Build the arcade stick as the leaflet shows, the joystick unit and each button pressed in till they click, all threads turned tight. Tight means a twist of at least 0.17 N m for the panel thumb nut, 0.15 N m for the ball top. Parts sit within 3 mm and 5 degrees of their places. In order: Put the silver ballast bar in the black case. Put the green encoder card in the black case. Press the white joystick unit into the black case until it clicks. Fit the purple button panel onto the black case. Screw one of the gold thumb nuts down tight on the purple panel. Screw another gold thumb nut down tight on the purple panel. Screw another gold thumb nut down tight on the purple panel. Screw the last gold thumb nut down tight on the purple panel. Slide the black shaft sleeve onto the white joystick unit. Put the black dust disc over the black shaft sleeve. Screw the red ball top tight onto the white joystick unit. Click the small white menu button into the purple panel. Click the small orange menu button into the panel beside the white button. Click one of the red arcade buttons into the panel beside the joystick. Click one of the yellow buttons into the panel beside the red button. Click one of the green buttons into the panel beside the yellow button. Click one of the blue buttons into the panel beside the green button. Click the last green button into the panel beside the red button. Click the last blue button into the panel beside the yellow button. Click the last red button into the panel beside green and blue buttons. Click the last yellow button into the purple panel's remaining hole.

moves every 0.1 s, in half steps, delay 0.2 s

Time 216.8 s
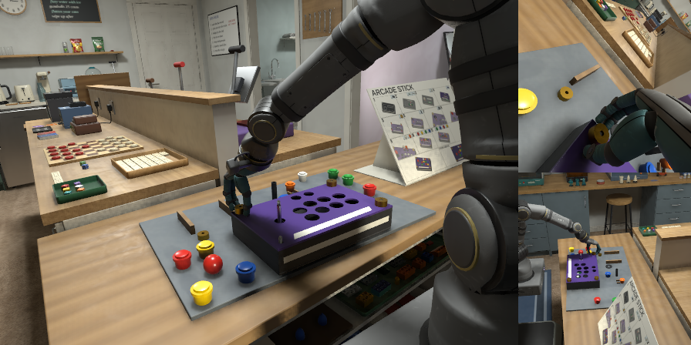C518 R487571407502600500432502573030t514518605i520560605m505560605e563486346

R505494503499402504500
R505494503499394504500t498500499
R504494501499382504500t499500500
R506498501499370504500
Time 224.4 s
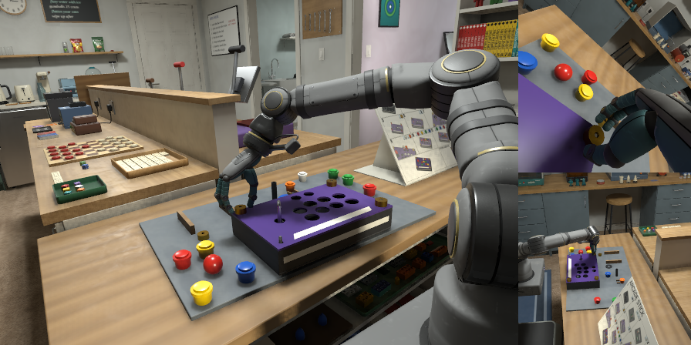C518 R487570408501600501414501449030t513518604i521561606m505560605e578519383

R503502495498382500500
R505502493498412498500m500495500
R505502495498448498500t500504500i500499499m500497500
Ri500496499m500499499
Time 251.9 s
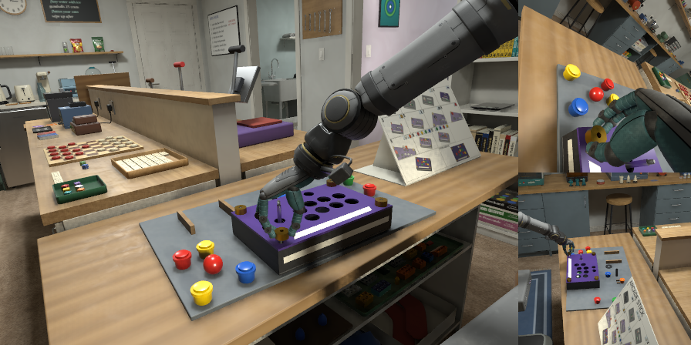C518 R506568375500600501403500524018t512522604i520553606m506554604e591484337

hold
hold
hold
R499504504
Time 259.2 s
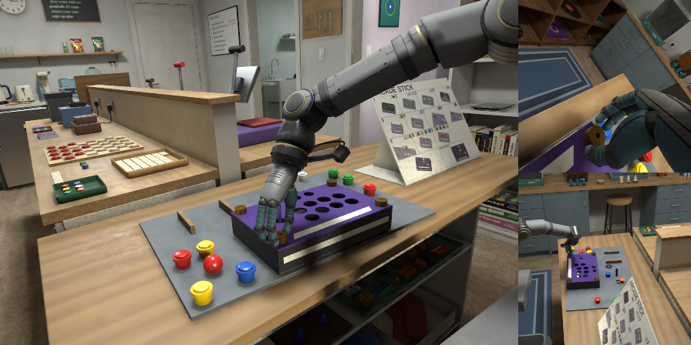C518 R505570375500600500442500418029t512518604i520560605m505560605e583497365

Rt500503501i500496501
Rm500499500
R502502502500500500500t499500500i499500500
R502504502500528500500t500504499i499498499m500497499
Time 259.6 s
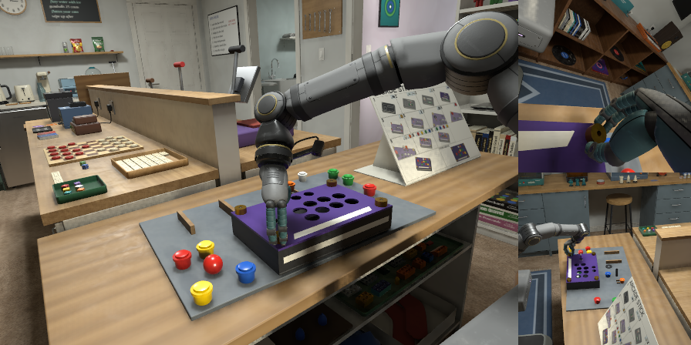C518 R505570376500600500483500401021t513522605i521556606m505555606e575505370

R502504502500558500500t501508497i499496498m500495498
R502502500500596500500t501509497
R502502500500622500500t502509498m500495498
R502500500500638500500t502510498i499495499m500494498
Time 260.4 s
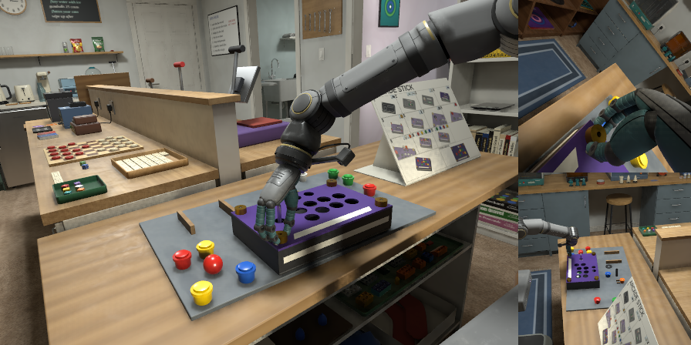C518 R505570376501600500413501450019t512522604i520554605m505553605e588490354

R502502502500608502500
R502502502500594502500
R502502500500584502500
R502502500500576502500
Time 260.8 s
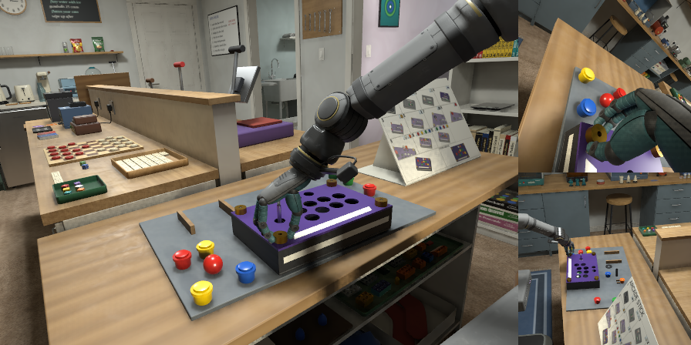C518 R505570376501600500401501513018t512523604i520554605m506554605e589485340

R500502498500572502500
R500502498500570502500
R500502500500576500500t503510497
R500502500502584500500
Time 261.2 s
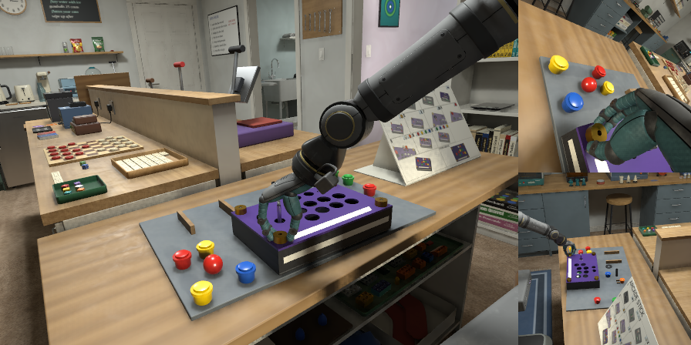C518 R506570376501600499414501552018t512524604i520555605m506554605e589484335

R498502502502598500500
R498502502504612501500e452512503
R498500502504626501500
R498500502504636501500
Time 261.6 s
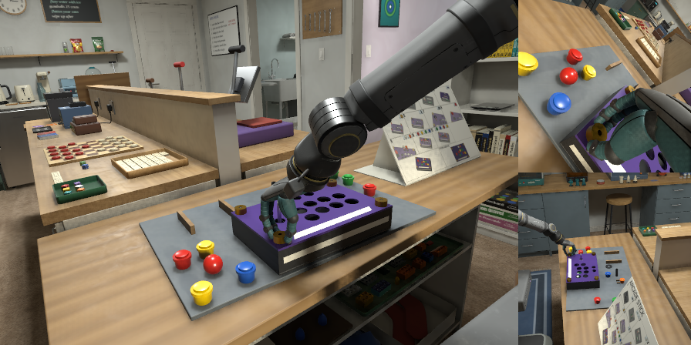C518 R506570376501600498446502584018t513524604i520555605m506554605e585485335

R498500502502644500500
R500502500502646500500
R500502500502634498500
R500502500502614498500t503510498i500497499m499496499
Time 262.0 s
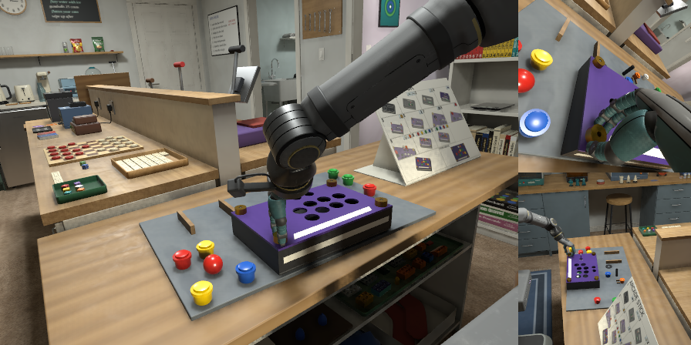C518 R505570376499600499516501599019t512523604i520554605m505553605e571490338

R500502500502582498500t501504499i500498499m500498499
Rt500499500i500501500m501500500
R500502500500522500500m501501500
Rt500498500i500502500m500501500
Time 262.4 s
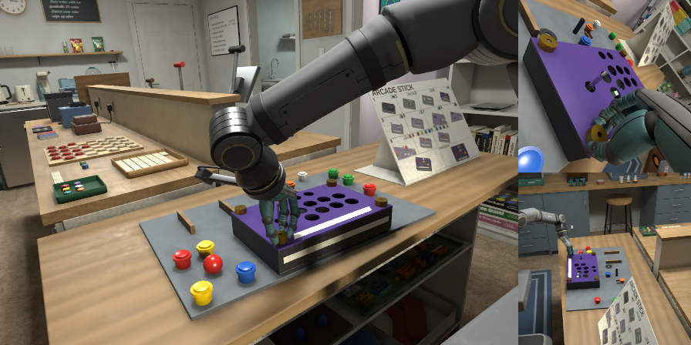C518 R505570376500600500568500573019t512522604i520554605m505554605e561497341

R500502500500504500500t500498500i500502500m500502500
Rt500496500i500504500m500504499
Rt500497500
hold
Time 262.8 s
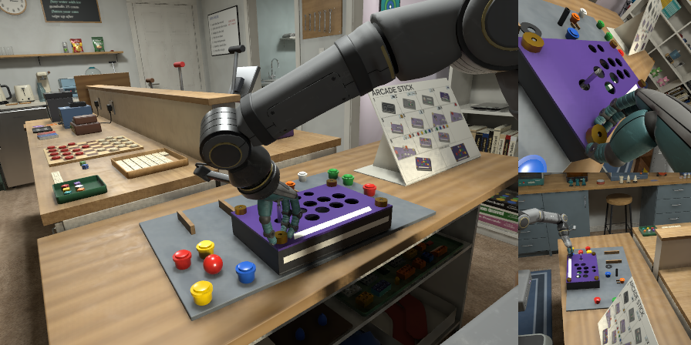C518 R505570376500600500573500569024t512520604i520556605m506557606e560498341

R502502502500496500500t501499500i500502500m500502500
R502500502500486500500t501500500
R502500502500470500500
R500500502500448500500
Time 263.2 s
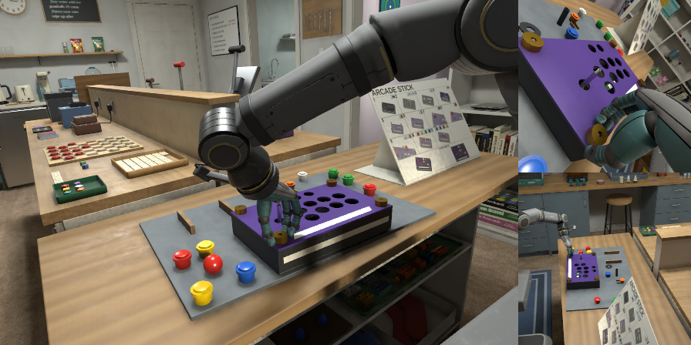C518 R505570376500600500572500569029t512518604i520560605m506560605e560497341

R502502502500424500500
R502502502500398500500
R502502502500376500500
R502502500500364500500
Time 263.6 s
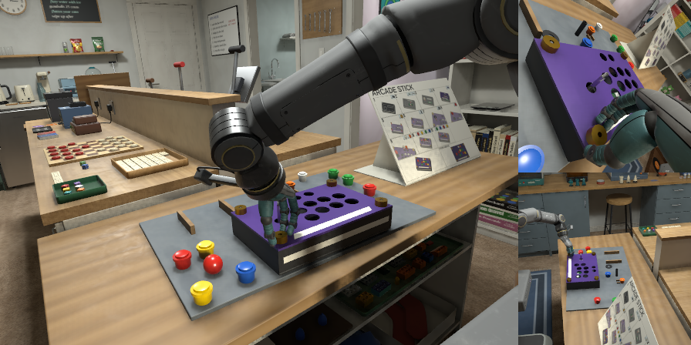C518 R505570376500600500549500587030t512518604i520560605m506560605e567492339

R502502500500362500500
R502502500500370500500
R502500500500380500500
R502502500500392502500
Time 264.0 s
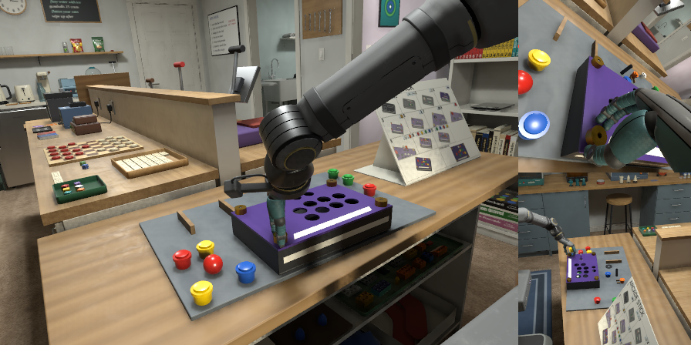C518 R505570376500600500480500598030t512518604i520560605m506560605e581486335

R502502502500402502500
R501502504500414502500
R499500506500424502500
R499500506500428502500
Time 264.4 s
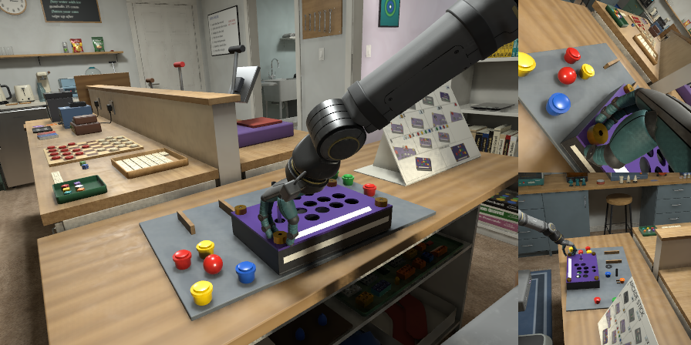C518 R506571375501600499428501570030t512518604i520560605m506560605e588484333

R499500504500428502500
R498500502500426502500
R496500501500420502500
R496500501500410502500
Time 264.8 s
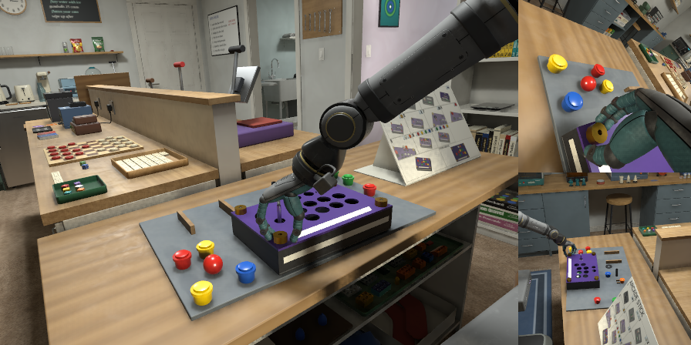C518 R506570376501600500409501542030t512518604i520560605m506560605e589484335

R498500500499396504500e492518568
R498500502499384504500
R500500502498372502500
R500500502500364502500
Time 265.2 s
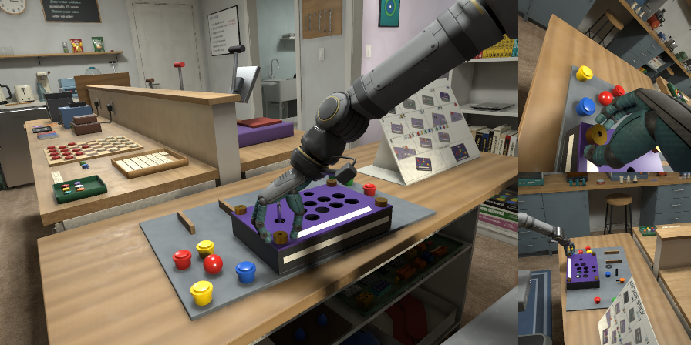C518 R505570375501600500401501489030t512518604i520560605m506560605e587487346

R503502504500358500500
R503504504500360500500t500502500i500497500m500498500
R503506504500376500500t500504500i500495500m500496500
R503504504500400498500t500504500
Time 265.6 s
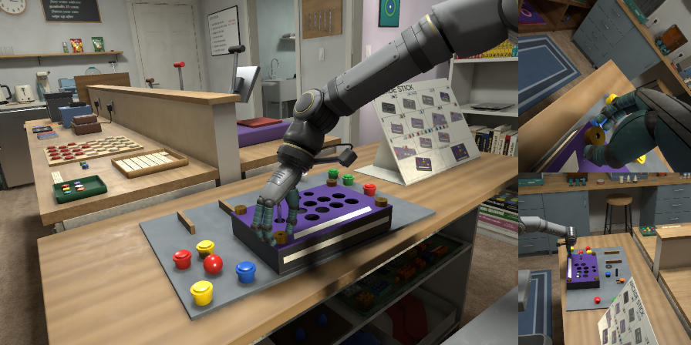C518 R505570375500600501427500432030t512518604i520560605m506560605e583493358

R502504502500434498500t500504500i500495500m500496500
Rt500503500i500497500m500496500
Rt500499500i500499500m500501500
R502502502500500500500t500503499i499498499m499500500
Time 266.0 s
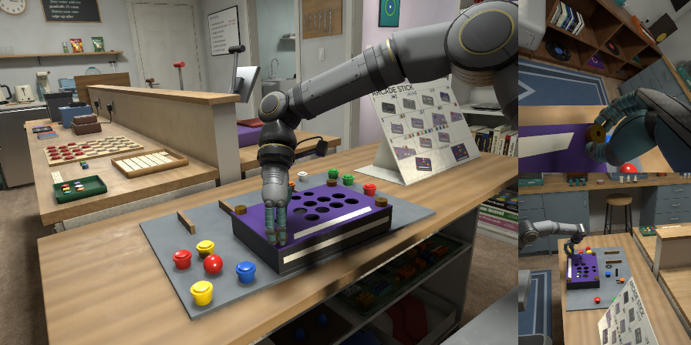C518 R505570376500600500481500402021t513522604i520556606m506556605e574504367

R502502502500528500500t501508498i499496499m499498499
R502502502500558500500t501507499
R502502500500594500500m500497499
R500502500500622500500i500495499
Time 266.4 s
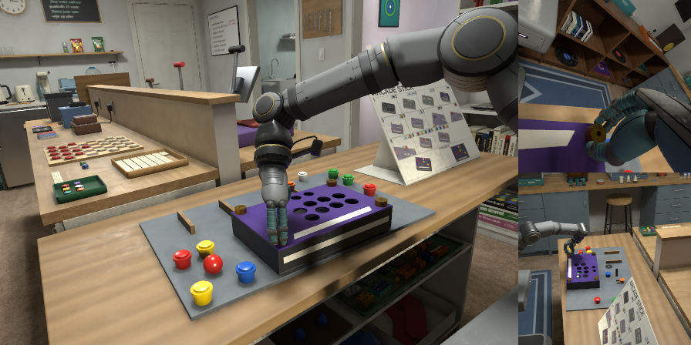C518 R505570376500600500477500403020t513523604i520555605m505555605e575502367

R500502500500638500500t501507499m500497500
R502502502500644500500t501509498i499495499
R502502502500638502500t502510498
R502502502500630502500t502512497m500497499
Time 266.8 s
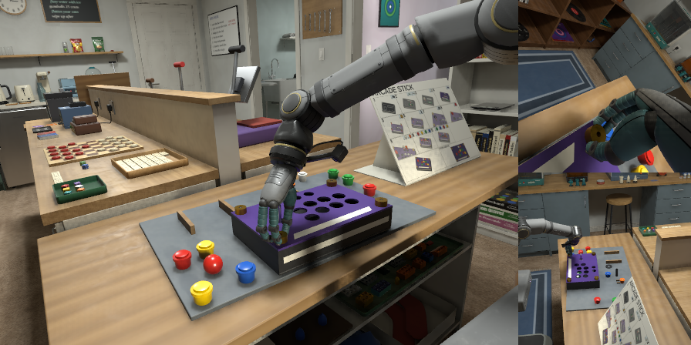C518 R505570376501600500424501435019t512522604i520554605m505554605e584491356

R502502502500618502500
R502504502500606502500t503511497i499495498
R502504502500592502500i499494498
R500502502500580502500
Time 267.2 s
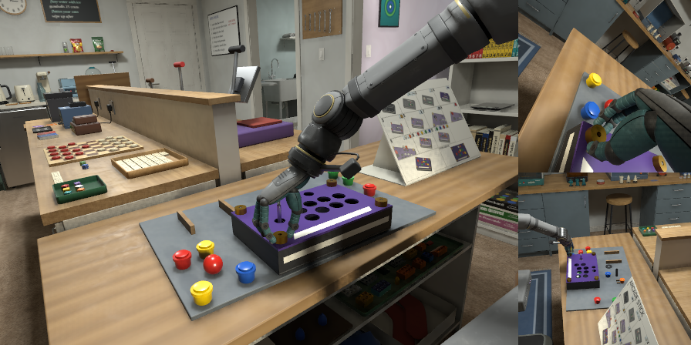C518 R505570376501600500400501500018t512524604i520554606m505554605e589485341

R500502500500572502500
R500502500500568500500
R500502500500568500500
R500502500500574500500
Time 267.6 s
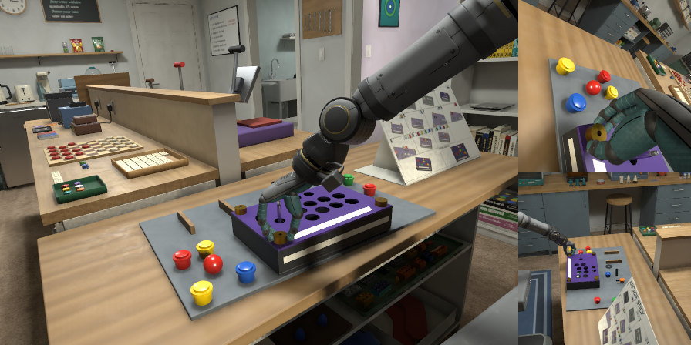C518 R506570376501600500409500543018t512524604i520555605m505554605e589484335

R498502502500582502500
R498502502502596502500
R498502502502608502500
R499502504502622500500
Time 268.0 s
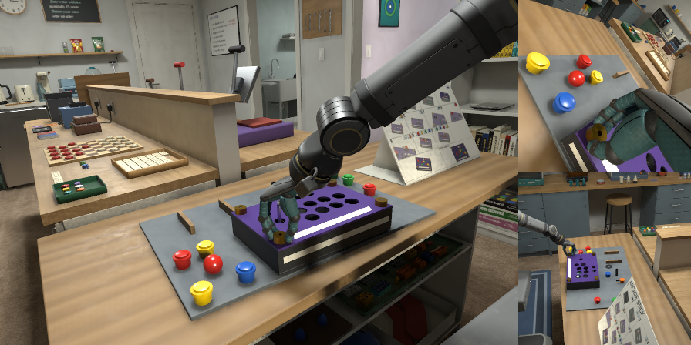C518 R506570375501600499429501570018t512525604i520555605m505555605e588484334

R499502504502634500500e419526515
R500502502502644500500
R500502502502646500500
R500502500502638498500
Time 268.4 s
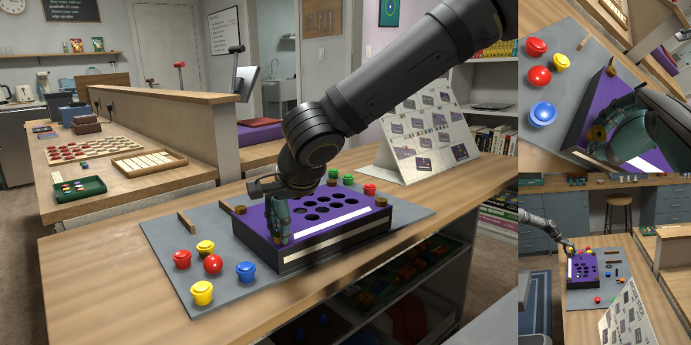C518 R505570376500600499482501598018t512523604i520554605m505554605e580486336

R500502500500620498500
R502502500500590498500t502505499i500498499m500498499
R502502500500556498500t501500500i500501500m500499500
Rt501499500m500501500
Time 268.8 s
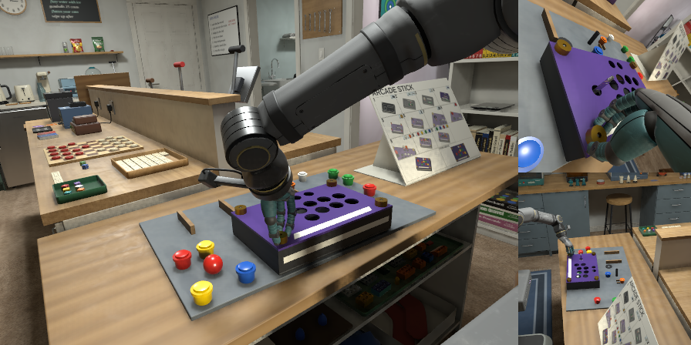C518 R505570376499600500559500580018t511523604i520553605m505554605e562496339

Rt501498500i500502500m500502500
Rt500498500i500502500m500502500
Rt500497500i500503500m500503500
Rt500497500i500503500m500503500
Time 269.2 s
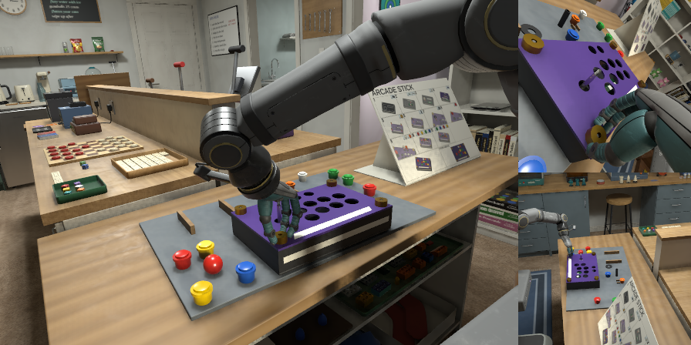C518 R505570376500600501572500569022t511521604i520555605m505556605e560497340

Ri500504500m500503500
R500502502498498500500t501499500
R500502502498488500500m500502500
R500502502500474500500t501500500
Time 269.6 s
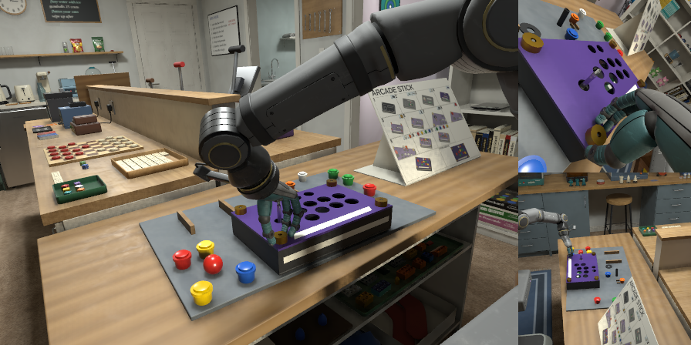C518 R505570376500600500572500569029t511518604i520560605m505559605e560497340

R502502502500452500500
R502502500500430500500
R502502500500402500500
R502502500500380500500
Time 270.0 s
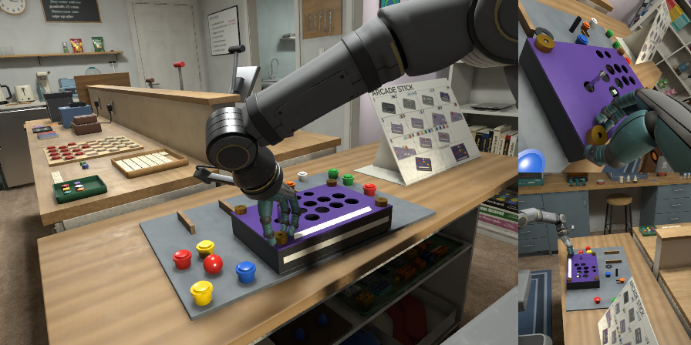C518 R505570376500600500557500582030t512518604i520560605m505561605e564495339

R502502502500366500500
R502502500500362500500
R502502500500368500500
R502500500500378502500
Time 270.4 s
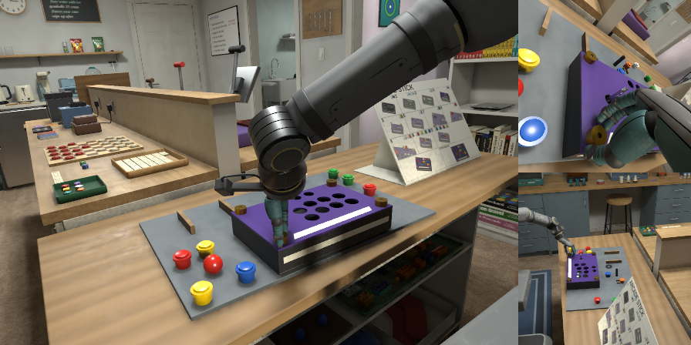C518 R505570376500600500492500600030t512518604i520560605m505561605e577487335

R502500500500390502500
R502500502500400502500
R501502504500412502500
R499502504500422502500
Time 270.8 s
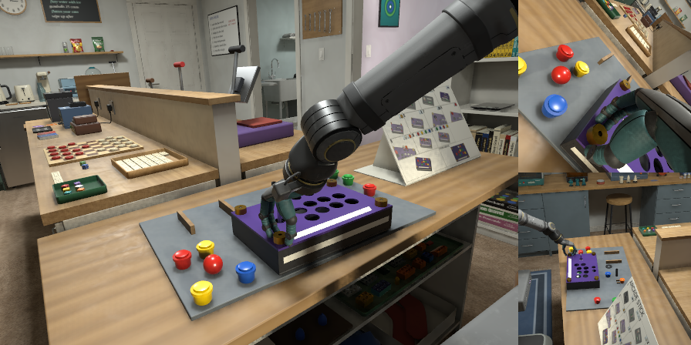C518 R506570375501600499435501576030t512518604i520560605m505561605e587484333

R499502506500428502500
R499500504500430502500
R499500504500428502500
R498500502500420502500
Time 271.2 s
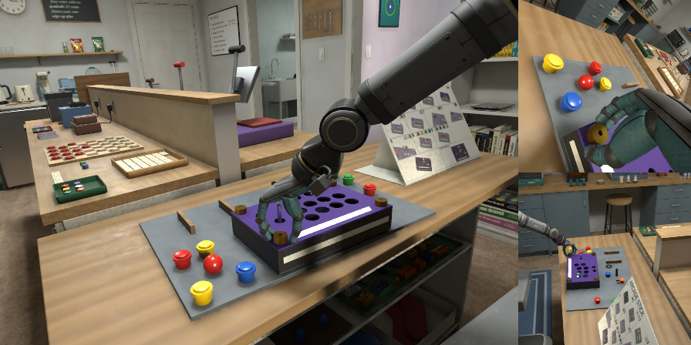C518 R506571376501600500410501543030t512518604i520560605m505561605e589484335

R498500500501412504500
R498500500501398504500
R498500500498386502500e484524579
R498500502498374502500
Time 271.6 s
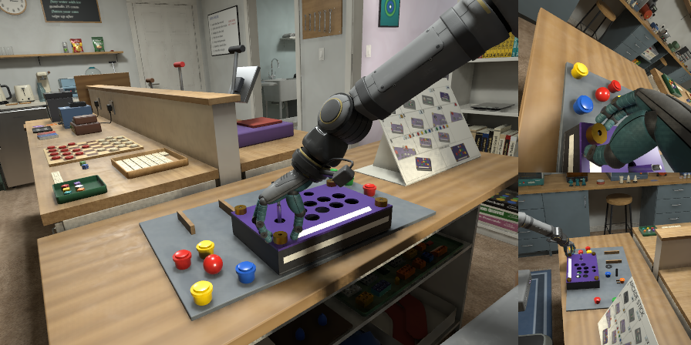C518 R506570376501600500400501500030t512518604i520560605m505561605e588485341

R500502502498366502500
R503502504498360502500
R503504504500360500500t501501500i500499500m500498500
R503504504500372500500t501505500i500495500m500495500
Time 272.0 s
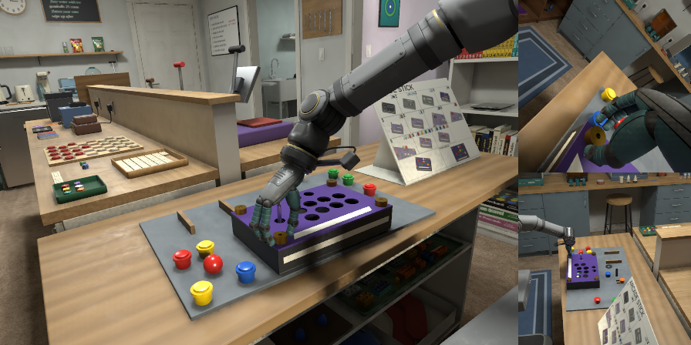C518 R505570375500600500424500435030t512518604i520560605m505561605e583492356

R503504504500392498500
R503504504500426498500t500504500i500495500m500495500
Rt500501500i500497500
Rt500502499i499499499m500499499
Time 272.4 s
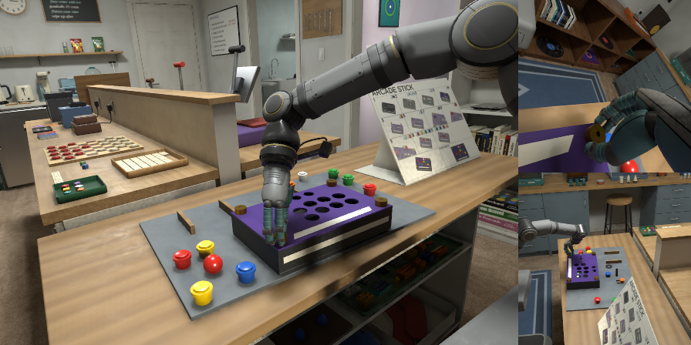C518 R505570376500600500477500403022t513522604i520556605m505556605e574502366

R502502502500498500500t500506499i499497499m500498499
R502502500500522500500
R502502500500552500500t500506499i500496499m500497499
R502502500500588500500t500506499i500496499m500496499
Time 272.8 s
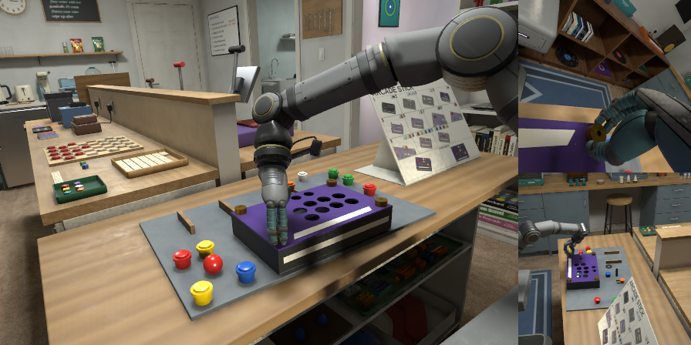C518 R505570376500600500482500402019t513523604i520556605m505555605e573503367

R500500500500616500500t501507498
R500500500500634500500
R500502502500642502500t502509498i499496500m500496499
R502502502500640502500t502511498
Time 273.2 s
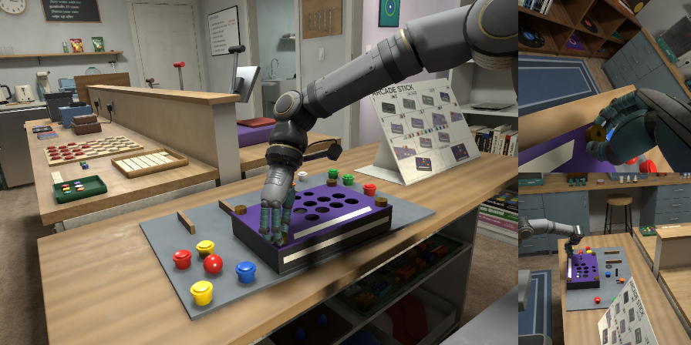C518 R505570376501600500434501425019t512523604i520555605m505554605e581494360

R502502502500634502500t502511497i499496499
R502502502500622500500
R502502502500610500500
R502502502500594500500
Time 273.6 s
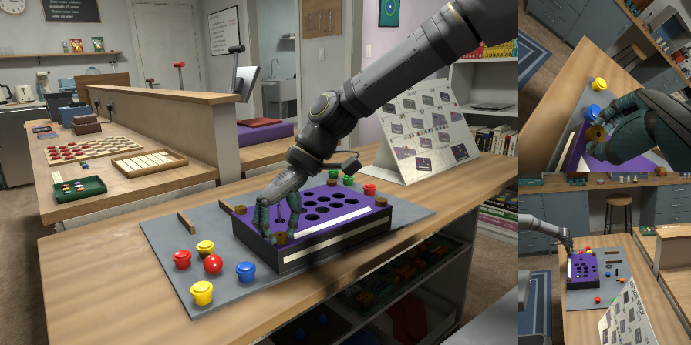C518 R505570376501600500401501489018t512523604i520554605m505554605e588486344

R500502500500582502500
R500502500500574502500
R500502500500570502500
R500502500500568502500
